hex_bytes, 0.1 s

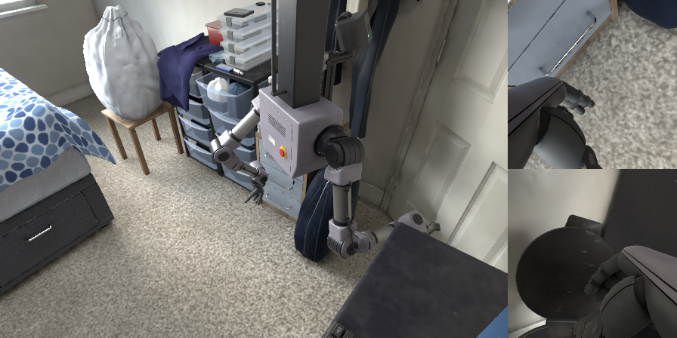R 655 1100 638, 37 83 -42, -9 -41 -91, 36, tips 15 21 124, 23 72 126, 5 72 125, -11 40 66, -27 37 60. L -69 1311 1263, -52 75 -41, -54 -66 -52, 96, tips 15 12 123, 26 -105 124, 5 -106 125, -16 -106 122, -40 -102 103. Base. Camera 1579, -3 64 76, 100 4 0

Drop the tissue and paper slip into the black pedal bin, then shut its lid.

8858F07617A07AF733A04800800800800800800800800800800800800800800800800800800800800800000800800800800800800800800800800800800800800800800800800
